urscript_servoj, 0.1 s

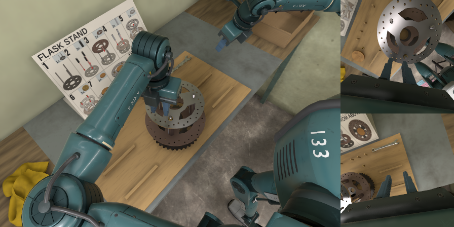R joints 73 64 -69 121 -112 87 61, 460 -272 213, 37 -3 -93, -10 -99 -1, 32. L joints 89 27 -82 101 -89 98 8, 435 71 229, -1 0 -100, -91 -41 1, 26. Torso joints 425. Base. Camera 186 280 724, 38 -37 -85, -74 -67 -3
servoj([1.2803, 1.1145, -1.2127, 2.1128, -1.9615, 1.5268, 1.0570]) # right
rq_move(180) # right
servoj([1.5527, 0.4667, -1.4330, 1.7589, -1.5527, 1.7049, 0.1417]) # left
rq_move(195) # left
set_torso([0.425])
set_base([0.000, 0.000, 0.0000])

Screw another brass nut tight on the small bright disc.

servoj([1.5625, 0.4804, -1.4281, 1.7210, -1.5481, 1.7162, 0.2551]) # left
set_base([0.000, 0.000, -0.0001])
